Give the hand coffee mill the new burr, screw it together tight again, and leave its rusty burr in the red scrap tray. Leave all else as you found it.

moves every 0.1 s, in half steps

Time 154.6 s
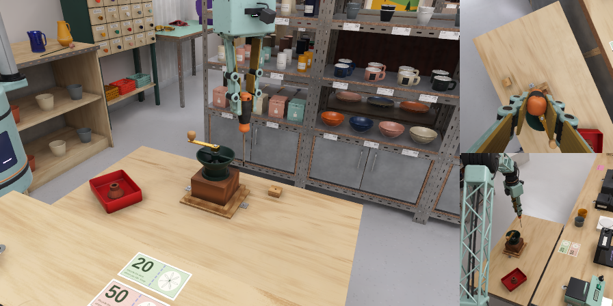C529 R509574443504600494420500440031e407426464

R521520485497428495500
R521522485499428496500
R519520484499432496500
R521520485497432495500
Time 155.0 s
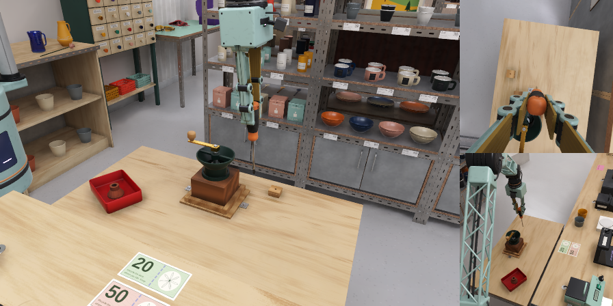C529 R514579440509600496463500407031e410429461

R520518487499434496500
R518518488499434496500
R518518486501434496500
R518520486502434494500
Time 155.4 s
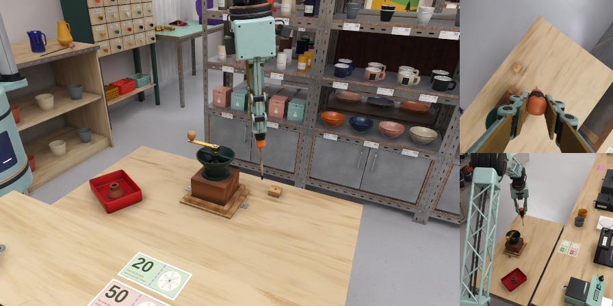C529 R517582437512599500507500400031e412432457

R518520486502436494500
R518518486502436494500
R519520484501434496500
R519522484503432497500
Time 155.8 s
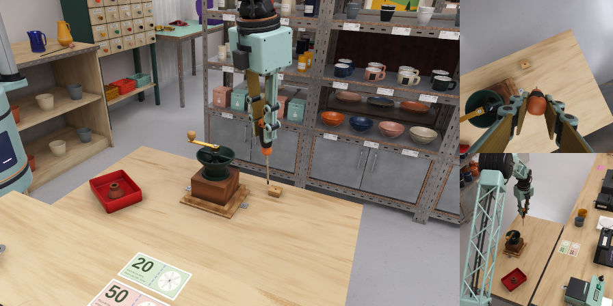C529 R522587434512599509559500420031e416438451

R520522487503432497500
R523522483503430497500
R523524483503428497500
R526528482505424497500
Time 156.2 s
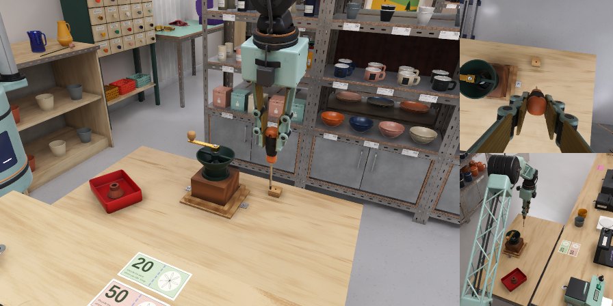C529 R526591431507599516590501456031e424449445

R526528482505422497500
R528532481505422497500
R528534479504422499500
R531540475504422499500
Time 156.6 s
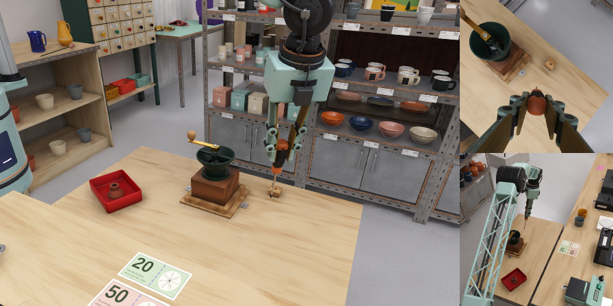C529 R532598426496598521599501514031e434468440

R531546475504424499500
R526548480502436499500
R518548488500452500500
R508540494498472499500
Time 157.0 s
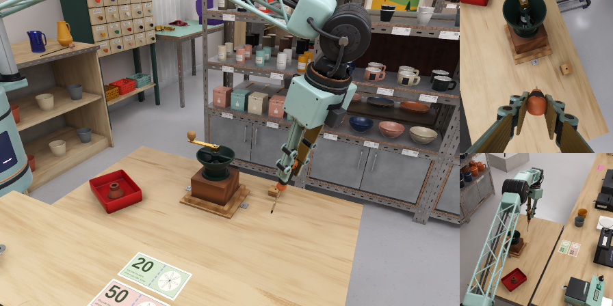C529 R538608422483597519576500565031e444492438

R505532497
R516524486497500495500
R532522467496500493500
R540530457494500492500
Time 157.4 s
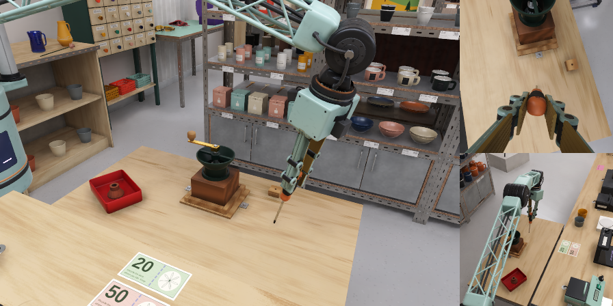C529 R542613418484597516572500569031e446500437

R545544454490502491500
R542554458490502489500
R540558459490500489500
R535556464490500489500
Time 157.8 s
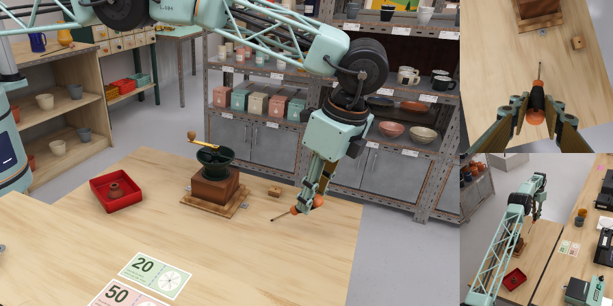C529 R550623409489599511572500569032e449517434

R534562468489500489500
R528566474489500489500
R524568480490500489500
R519564484490500491500
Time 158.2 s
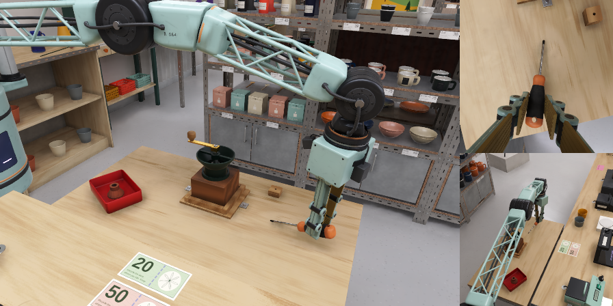C529 R556635403495600505572500569032e450527433

R513558489492500492500
R508540494494500492500
R505524495495500495518
R502512499
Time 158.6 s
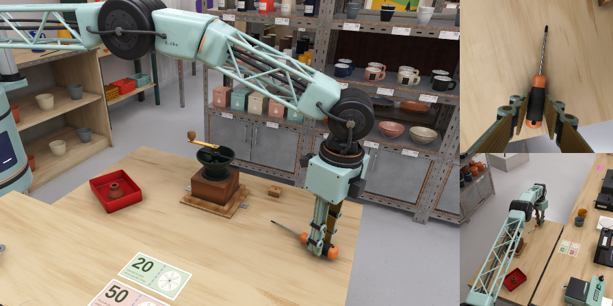C529 R558647401499600501572500569032e451529434

hold
hold
hold
hold
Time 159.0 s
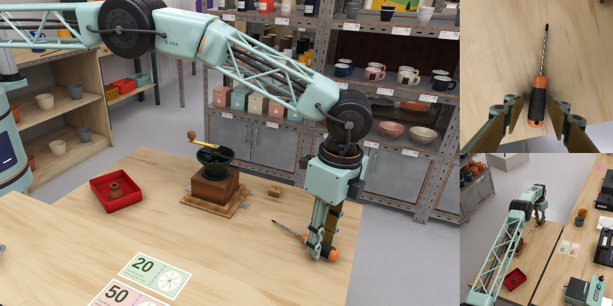C529 R558648401500600500572500569050e451528434

hold
R500470500500500500530
R500438500
R498400499
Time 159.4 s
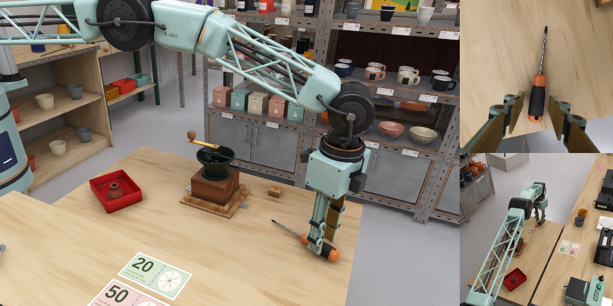C529 R558641401500600500572500569050e450523435

R498392499500500500500
R498404499
R500434500
R500472500
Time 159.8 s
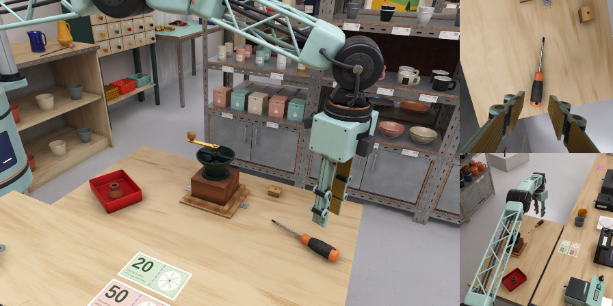C529 R558621401501600500572500569051e448508435

hold
hold
hold
R500500500
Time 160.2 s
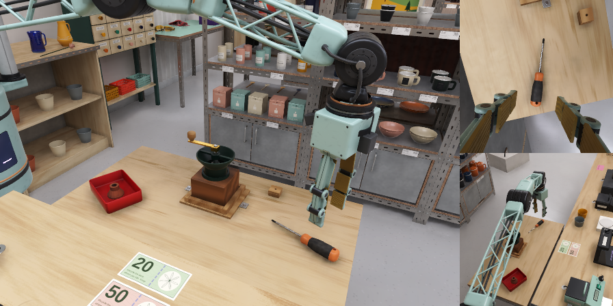C529 R558620401500600500572500569080e448509435

hold
hold
hold
hold
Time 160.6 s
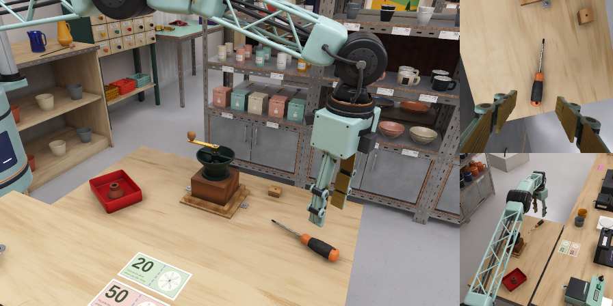C529 R558620401500600500572500569080e448509435

hold
hold
hold
hold
